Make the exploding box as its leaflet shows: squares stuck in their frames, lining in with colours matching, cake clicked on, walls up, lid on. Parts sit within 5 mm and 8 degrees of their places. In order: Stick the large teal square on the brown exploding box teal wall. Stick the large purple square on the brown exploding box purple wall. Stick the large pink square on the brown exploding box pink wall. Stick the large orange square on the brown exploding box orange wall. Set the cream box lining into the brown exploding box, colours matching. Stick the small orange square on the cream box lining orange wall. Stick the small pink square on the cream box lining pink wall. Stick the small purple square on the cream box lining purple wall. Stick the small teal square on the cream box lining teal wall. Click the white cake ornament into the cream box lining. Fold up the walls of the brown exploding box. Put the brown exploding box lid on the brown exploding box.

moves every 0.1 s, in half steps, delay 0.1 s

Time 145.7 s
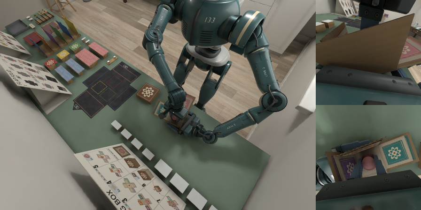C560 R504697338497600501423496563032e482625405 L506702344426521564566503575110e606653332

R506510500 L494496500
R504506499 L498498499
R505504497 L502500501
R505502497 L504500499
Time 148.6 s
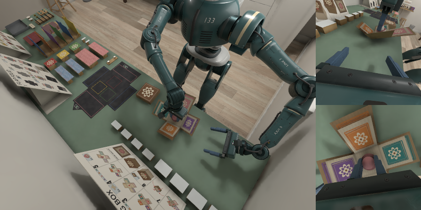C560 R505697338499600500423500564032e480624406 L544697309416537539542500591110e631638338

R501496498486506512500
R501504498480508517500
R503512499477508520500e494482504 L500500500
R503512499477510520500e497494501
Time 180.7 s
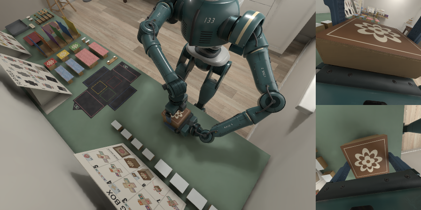C560 R507685339501600500566500575106e478616407 L502700344427521565566500575110e604652331

R500506500 L550486455
R500510500 L562482444
R500512500 L565476441e530474499
R500512500 L562470444
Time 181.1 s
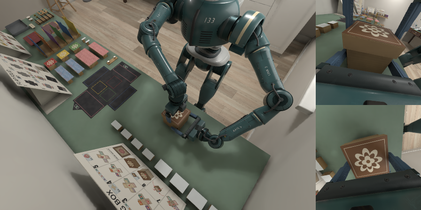C560 R506686339501600500566500575106e478617407 L512698336427521565566500575110e610649332

R500512500 L553468454
R500510500 L535474469
R500510500 L519482481
R500512500 L507492492
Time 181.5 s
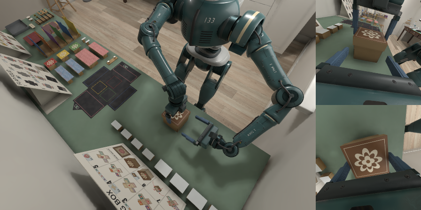C560 R506687339501600500566500575106e478618407 L524691326427521564566501575110e615644332

R500514500
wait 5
L499502497
hold
hold
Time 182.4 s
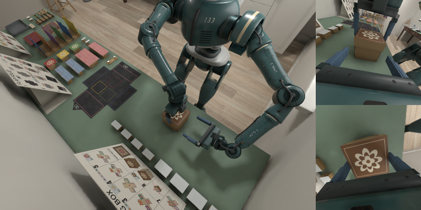C560 R506688339501600500566499575106e478618407 L525690325427521565566501575110e616644332

hold
R500506500
R500500500500500500510
R499498502
R500496500
R500484500
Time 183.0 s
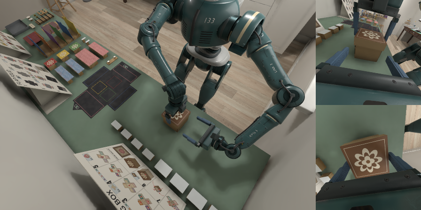C560 R506688339502600500566499575110e478618407 L524690324427521565566500575110e616644332

R500468500
R492440506
R481418515e479444519
R465418531
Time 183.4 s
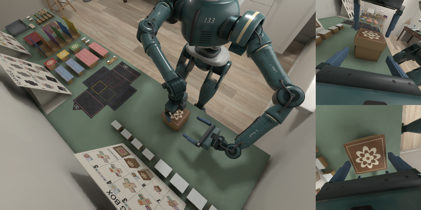C560 R506680339501600500566500575110e477614408 L525690324427521565566500575110e616644332

R452432543
R459454537
R474470523502500501500
R488488511
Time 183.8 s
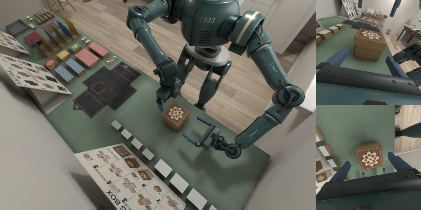C560 R498665347501600499566500575110e467603415 L524690324427521565566500575110e616644332

hold
hold
R500500500
hold
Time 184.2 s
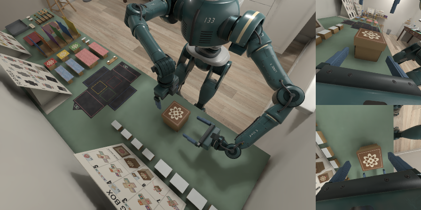C560 R496664348501600500566500575110e466602416 L524690324427521565566500575110e616644332

hold
hold
hold
hold
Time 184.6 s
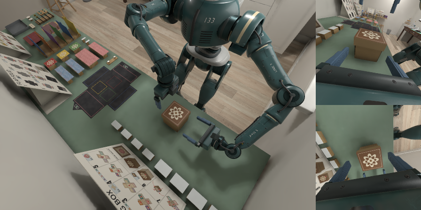C560 R496664348501600500566499575110e466602416 L524690324427521565566500575110e616644332

hold
